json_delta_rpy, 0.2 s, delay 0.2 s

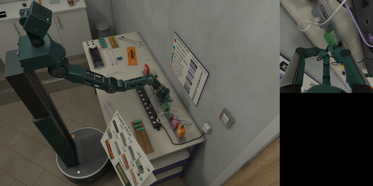R 725 -184 118, 36 0 -93, -46 87 -18, 4, tips 0 -7 137, 12 7 155, -8 5 138. Base. Camera 204 -963 1298, 23 59 -77, 94 -35 1

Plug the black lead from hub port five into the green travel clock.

{"arm": {"position": {"x": 0.0, "y": 0.0, "z": -4.2}, "grip": 0.00}}
